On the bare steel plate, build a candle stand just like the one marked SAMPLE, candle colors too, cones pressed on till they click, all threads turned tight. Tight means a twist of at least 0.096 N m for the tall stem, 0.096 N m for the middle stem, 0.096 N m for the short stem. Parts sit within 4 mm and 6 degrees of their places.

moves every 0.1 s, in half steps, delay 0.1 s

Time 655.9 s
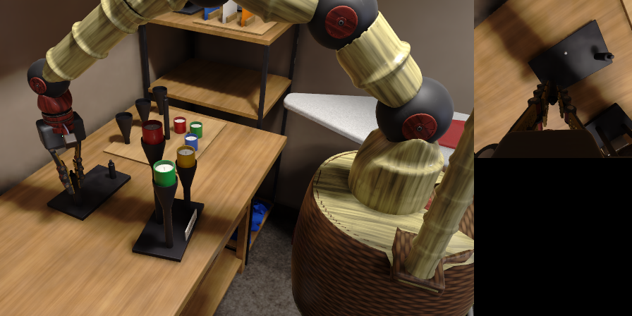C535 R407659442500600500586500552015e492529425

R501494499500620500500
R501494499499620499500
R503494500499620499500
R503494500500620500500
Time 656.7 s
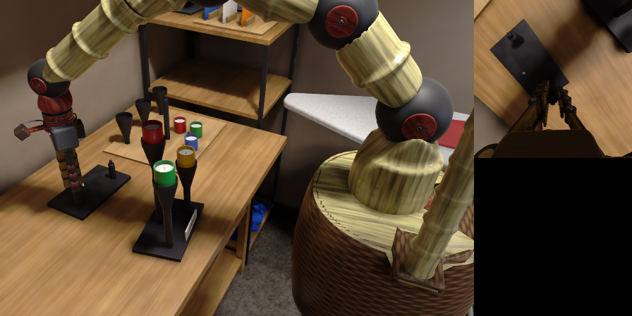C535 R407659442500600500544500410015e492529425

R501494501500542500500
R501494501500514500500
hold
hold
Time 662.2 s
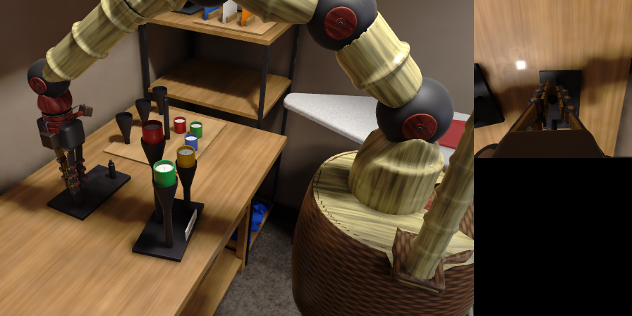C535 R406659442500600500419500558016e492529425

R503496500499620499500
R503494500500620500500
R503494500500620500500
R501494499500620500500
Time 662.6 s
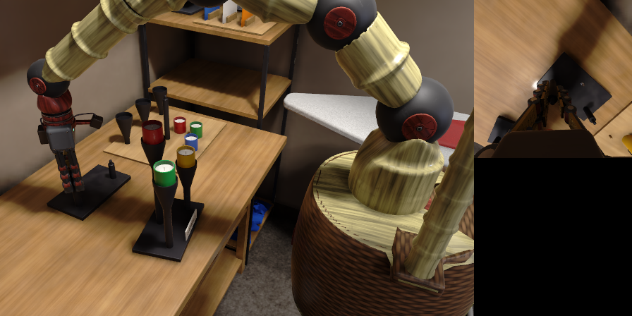C535 R406659442500600500478500598016e492529425

R501494499500620500500
R501494499500620500500
R501494499500620500500
R501494499500622500500
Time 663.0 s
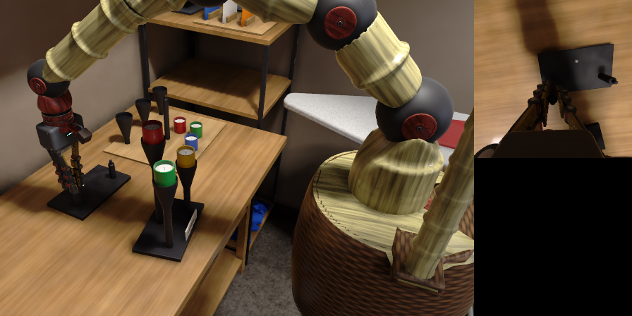C535 R407659442500600500557500582016e492529425

R500494500500622500500
R500494500500620500500
R500494500500620500500
R500494500500620500500
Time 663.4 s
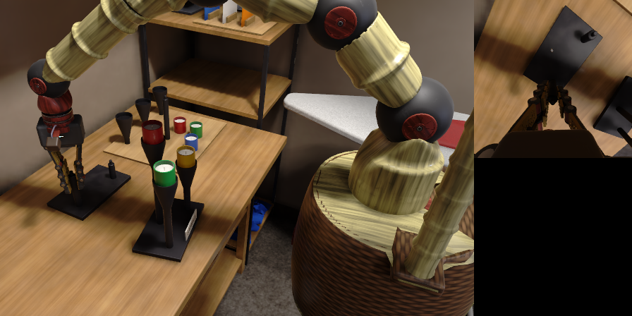C535 R407659442500600500599500512016e492529425

R500494500500620500500
R500494500500620500500
R500494500500620500500
R500494500500620500500
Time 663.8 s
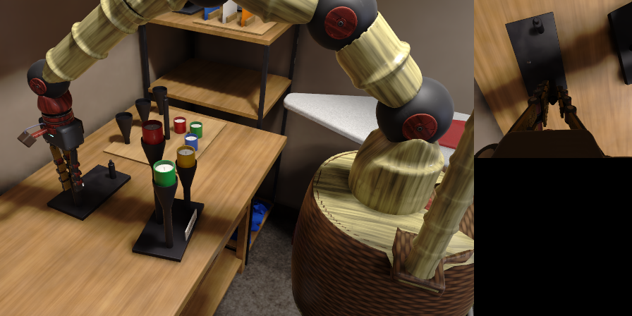C535 R407659442500600500576500435016e492529425

R500494500499614501512
R500494500499580501500
R500494500499542501500
R501494501500514500500
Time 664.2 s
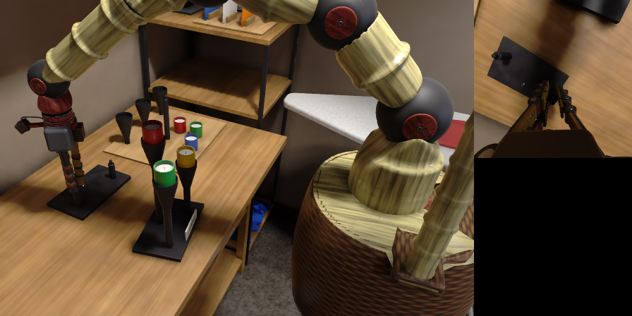C535 R407659442500600500513500401016e492529425

hold
hold
hold
R503496500
hold
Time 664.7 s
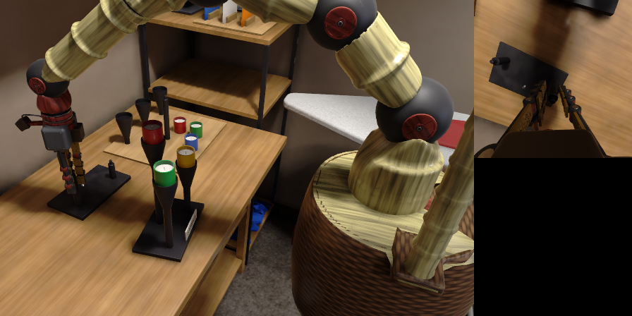C535 R406659442500600500507500400028e492529425

hold
R503496500500454500500
R504496502499408501500
R504496502499382501500
R503496503500380500500
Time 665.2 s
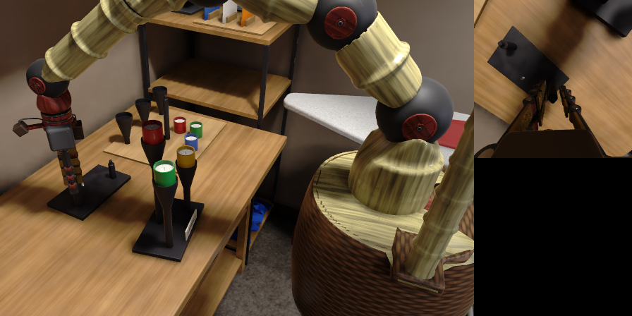C535 R406659442500600500545500411028e492529425

R501496501500380500500
R503498500500380500500
R503498500499380501500
R504496502499380501500
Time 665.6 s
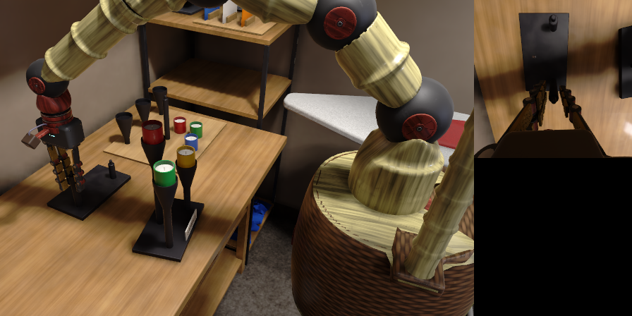C535 R406659442501600500596499473028e492529425

R504494502500380500500
R504496502500380500500
R503496500500380500500
R501498501499380501500
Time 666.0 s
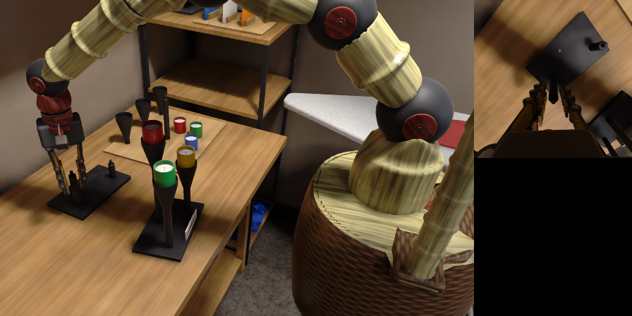C535 R406659442501600500585500553028e492529425

R501496501500378503500
R504496502500380503500
R504496502500380500500
R503496500500380500500
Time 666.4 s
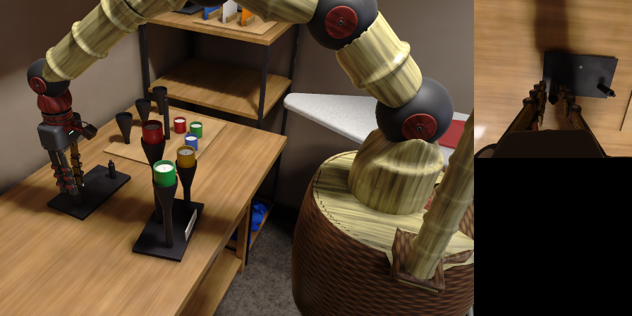C535 R407659442500600500518500598028e492529425

R501496501500380500500
R503496500501380501500
R503496500501380501500
R503496500499380501500
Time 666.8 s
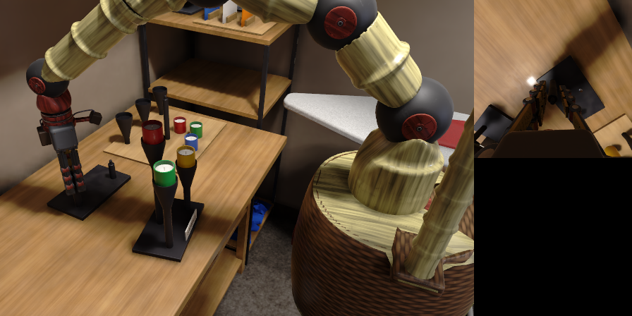C535 R406659442500600500439500580028e492529425

R503496500499380501500
R503498503500380500500
R504498502500378500500
R503496500500378500500
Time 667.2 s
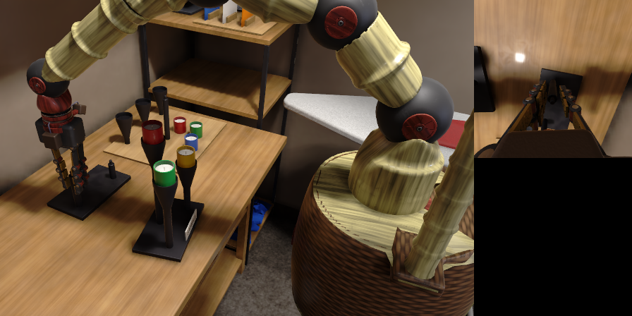C535 R406659442501600500400501509028e492529425

R503496500499380501500
R501496501500388503479
R503496503499420501500
R503496500500458500500
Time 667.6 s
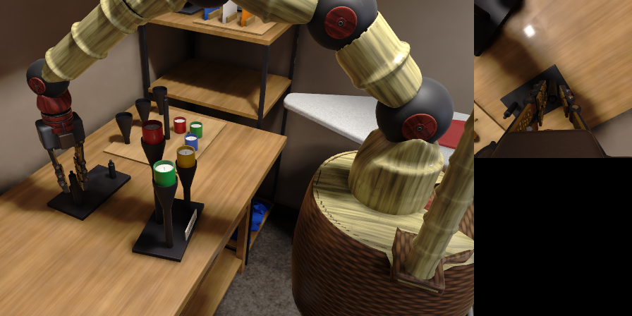C535 R406659442500600500424500435028e492529425

R503496500500486500500
hold
hold
hold
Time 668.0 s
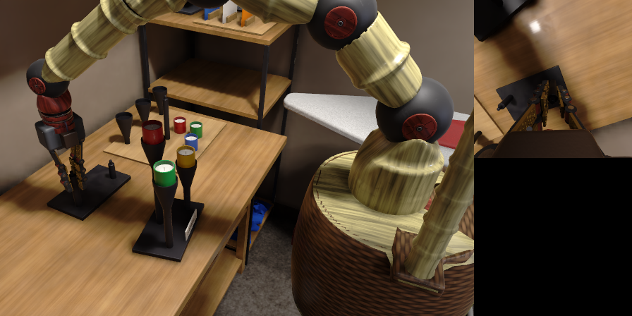C535 R406659442501600500432500427016e492529425

hold
hold
R503494500500546500500
R503494500500592500500
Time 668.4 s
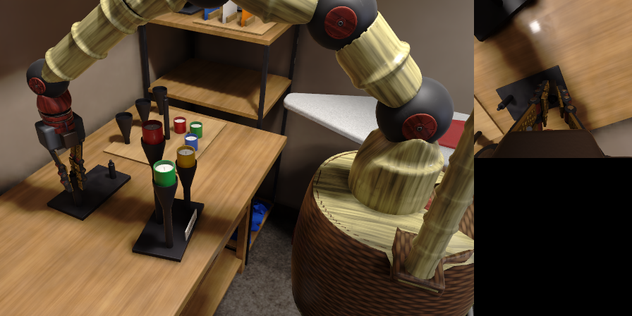C535 R406659442501600500425500434015e492529425

R503494500500618500500
R503494500500620500500
R503494500500620500500
R503494500500622500500
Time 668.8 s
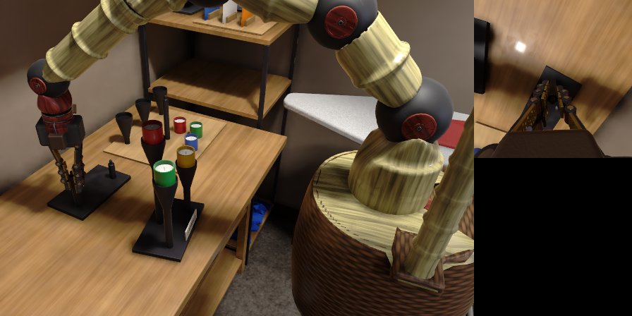C535 R406659442500600500400500499015e492529425

R503494500500622500500
R501494499499620499500
R501494499499620499500
R501494499499620499500
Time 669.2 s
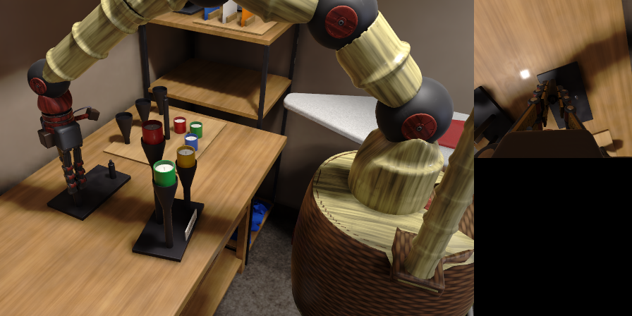C535 R407659442500600500441500580015e492529425

R501494499499620499500
R501494499500620500500
R500494500500620500500
R500494500499620501500
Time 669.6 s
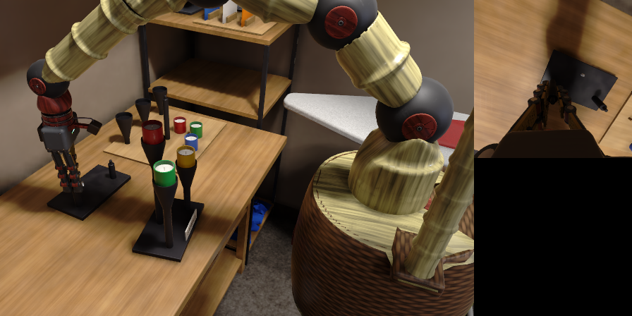C535 R407659442501600500509500600015e492529425

R500494500500620500500
R500494500500622500500
R500494500500622500500
R500494500500620500500
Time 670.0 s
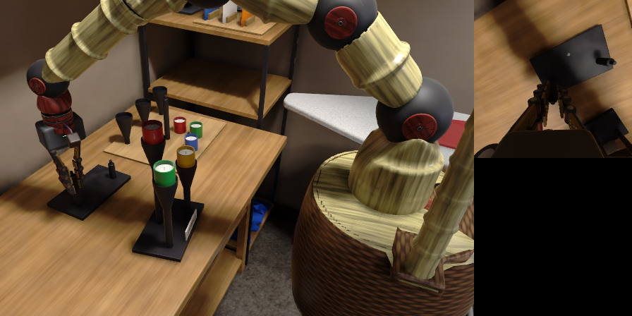C535 R407659442501600500580499560015e492530425

R500494500500620500500
R500494500500620500500
R500494500500620500500
R500494500500620500500
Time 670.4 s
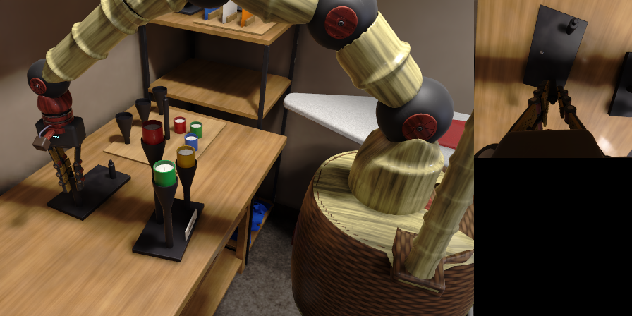C535 R407659442501600500596499472015e492529425

R500492500500620500500
R500492500500620500500
R501492501500622500500
R501492501500614500512
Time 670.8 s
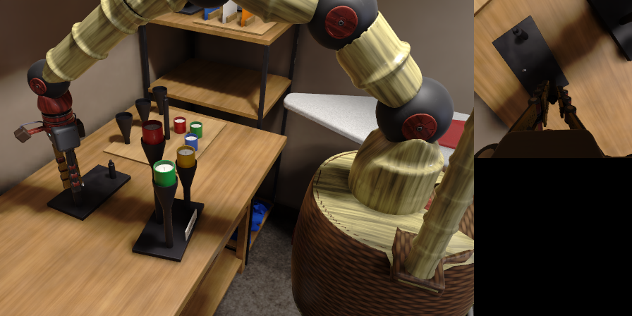C535 R407659442500600500553500415015e492529425

R501492501500580500500
R501492501500542500500
hold
hold
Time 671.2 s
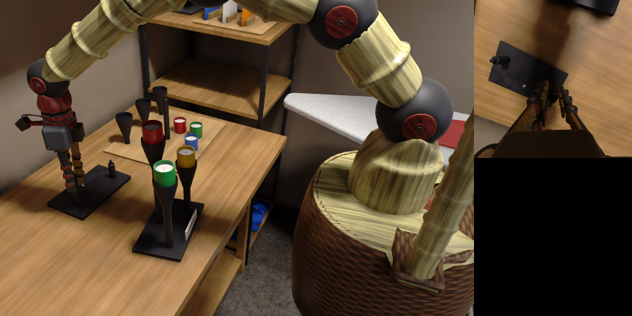C535 R406658442500600500507500400021e492529425

hold
hold
hold
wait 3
R503496500500454500500
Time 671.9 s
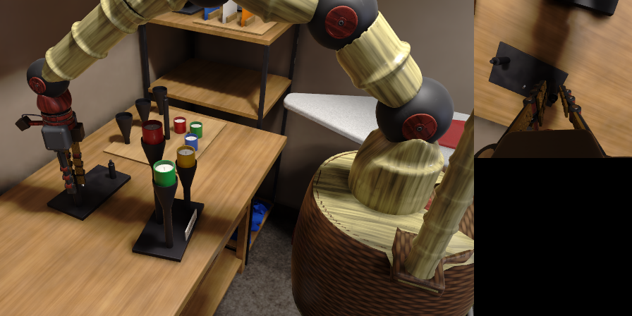C535 R406659442500600500507500400027e492529425

R503496500500408500500
R503496500500382500500
R503498500499382501500
R503498500499380501500
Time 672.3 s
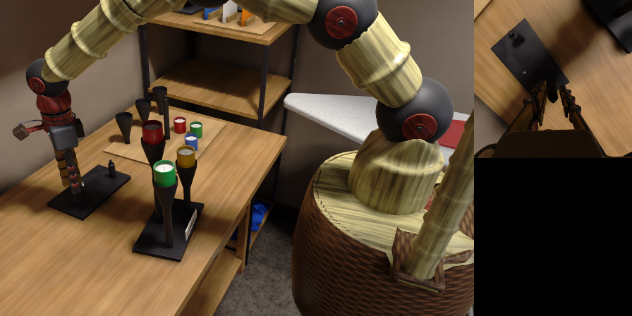C535 R406659442501600500562500422027e492529425

R503496503500380500500
R503494503500380500500
R503496500500380500500
R503498500499380501500
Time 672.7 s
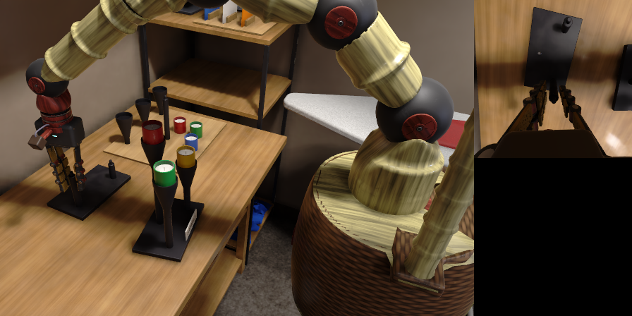C535 R406659442501600500600499493027e492529425

R503496500499380501500
R503496503499380501500
R503496503501380501500
R503496503501380501500
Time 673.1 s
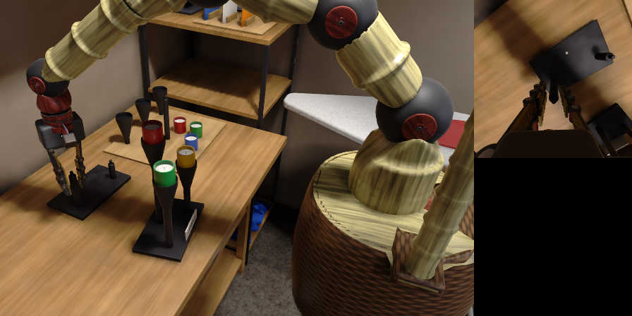C535 R406659442501600499572500569027e492529425

R503496500500380500500
R503496500500380500500
R503496500499380501500
R503496500499380501500
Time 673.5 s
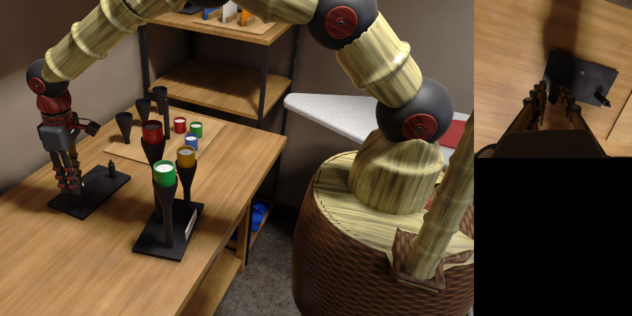C535 R406659442501600500498500600027e492530425

R504496502500382500500
R503496503501382501500
R501496501501380501500
R503496500499380501500
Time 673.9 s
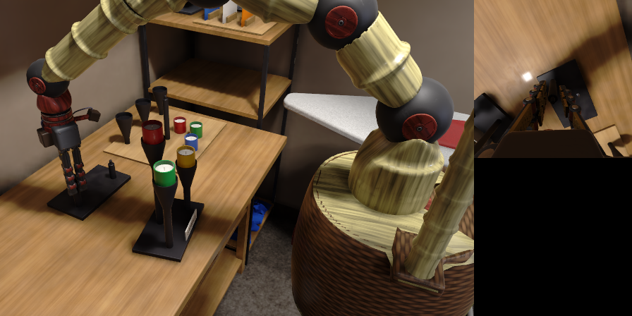C535 R406659442500600500425500567027e492529425

R503496500500380500500
R501496501500380500500
R503496500500386500480
R503496500499420501500
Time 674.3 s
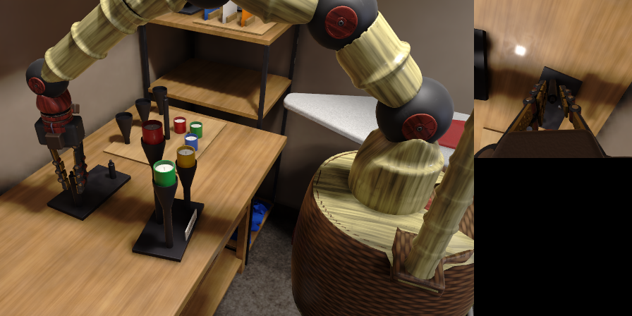C535 R406659442501600500401501490027e492530425

R503496500499458501500
hold
hold
hold
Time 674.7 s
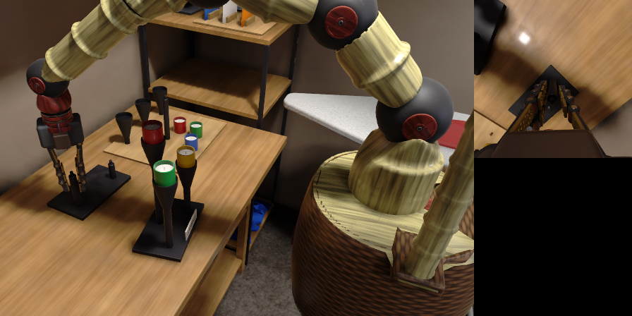C535 R406659442501600499407500463022e492530425

hold
hold
hold
hold
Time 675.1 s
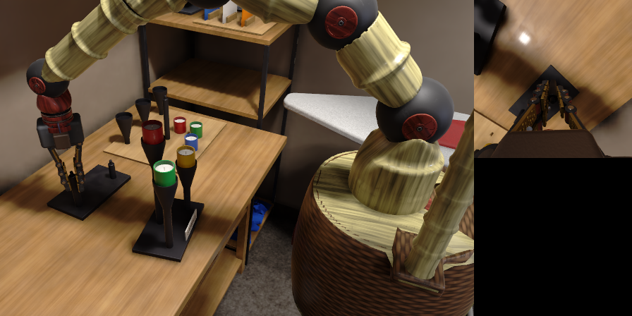C535 R406659442501600499407501463016e492530425

R501496501500544500500
R501496501500588500500
R501496501500614500500
R501496501500614500500
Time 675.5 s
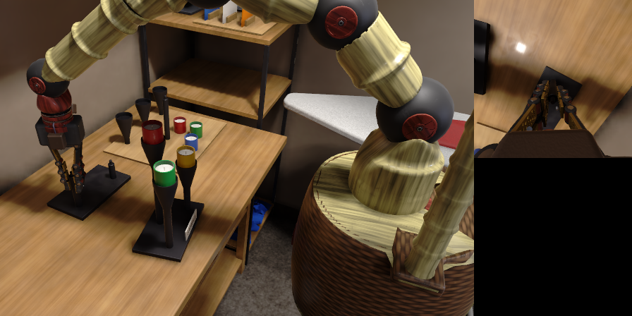C535 R406659442501600499400501500015e492530425

R501496501500614500500
R503496500501616499500
R503496500501616499500
R503496500500616500500
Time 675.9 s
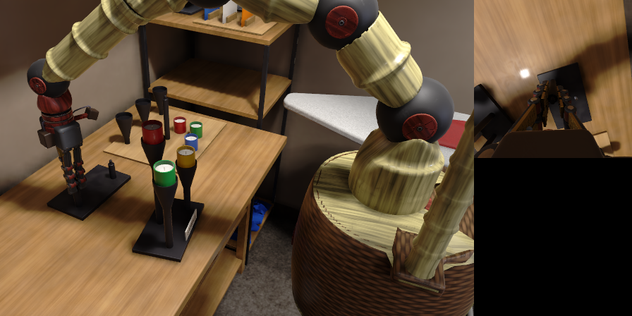C535 R406659442500600500430500572015e492529425

R503496500500614500500
R503496500500614500500
R503494500500616500500
R503494500500616500500
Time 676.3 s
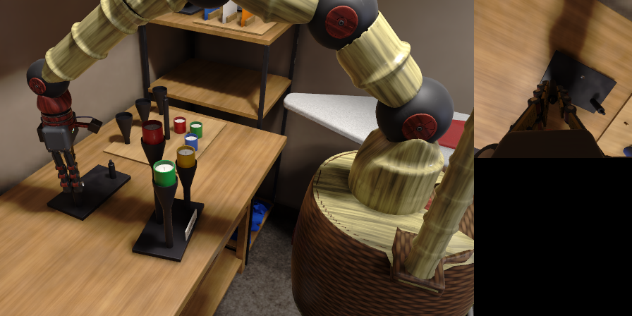C535 R406659442501600500502500600015e492529425

R501494499500616500500
R501494499500614500500
R501494499500614500500
R501494499500616500500
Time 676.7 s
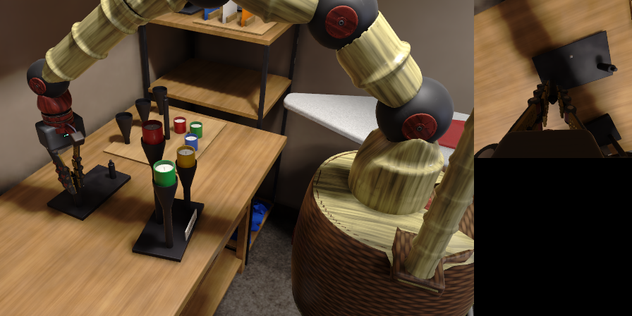C535 R407659442501600500579499561015e492529425

R501494499500616500500
R500494500499616501500
R500494500499616501500
R500494500500612500500
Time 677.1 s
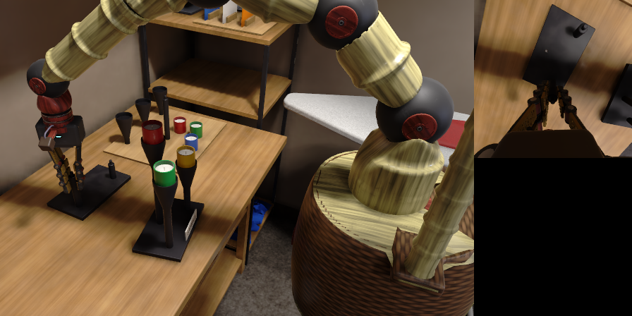C535 R407659442501600500600499497016e492529425

R500494500500580500500
R500494500500542500500
hold
hold
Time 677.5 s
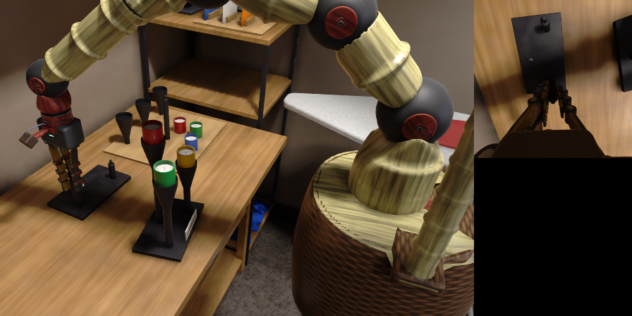C535 R407659442501600500588499452016e492530425

hold
R500494500499502501520
hold
hold
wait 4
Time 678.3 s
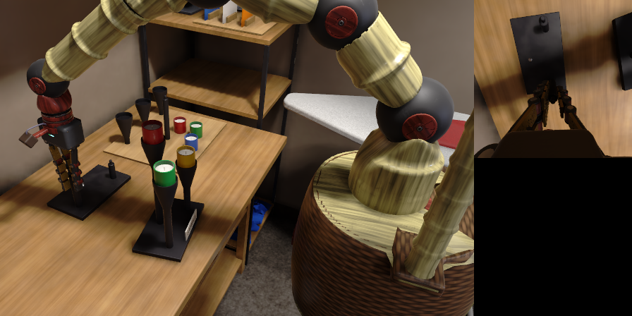C535 R407659442501600500587499451015e492530425

hold
hold
R504498502
hold
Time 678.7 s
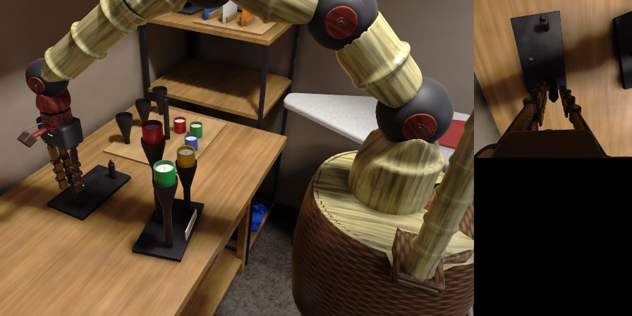C535 R406659442501600499587499451032e492530425

hold
hold
hold
R504484502
R503468503
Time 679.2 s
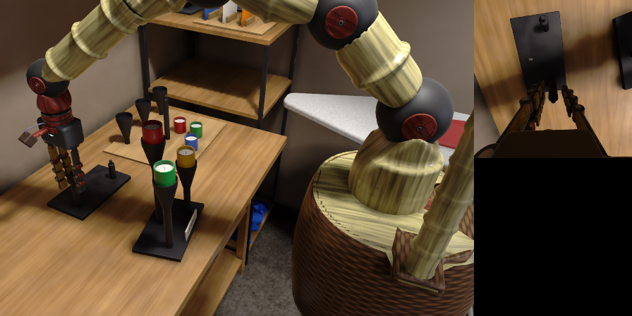C535 R406659442501600499587499451036e492530425

R501440501
R504422504500498500500
R511412517500486500500
R523418539500470500500
